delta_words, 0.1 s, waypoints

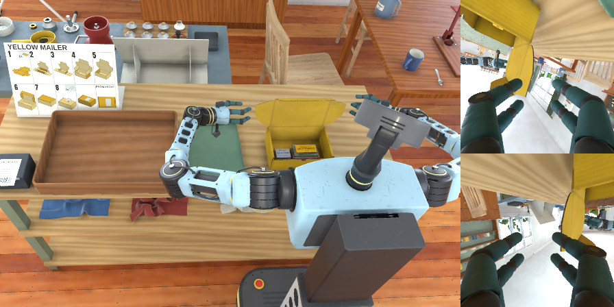R 578 1097 1108, -85 19 49, -51 -8 -86, 42, tips 19 -29 131, 19 29 131, -19 29 131, -19 -29 131. L 123 1102 1049, 86 24 44, -50 35 79, 42, tips 19 29 131, 19 -29 131, -19 -29 131, -19 29 131. Base. Camera 1275, 5 79 61, 100 -7 0

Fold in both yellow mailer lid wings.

R right 1 down 9 away 16 tipaway 4 cw 5 tipright 1 close 1i500500500m500501500r500500499 L left 6 down 4 away 47 tipaway 19 ccw 11 tipleft 9 close 1i500501500r500500500 B501501500
